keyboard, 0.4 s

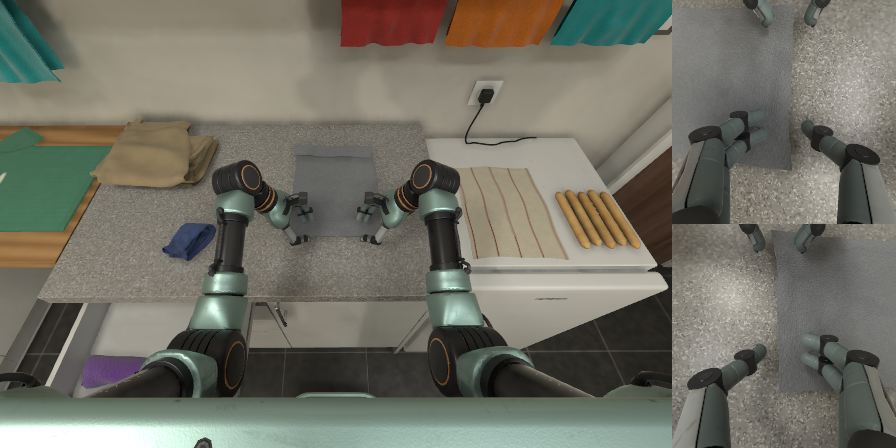R 71 638 415, -52 85 9, -2 -12 99, 38, tips 0 -28 145, 12 27 146, -12 27 146. L -75 637 413, 48 87 11, 1 12 -99, 37, tips 0 28 145, 12 -27 146, -12 -27 147. Base. Head 0 56. Camera 829, 0 83 55, 100 0 0

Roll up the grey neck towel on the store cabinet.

R> f8 w3 e1 L> a1 f8 w2 e1 x1
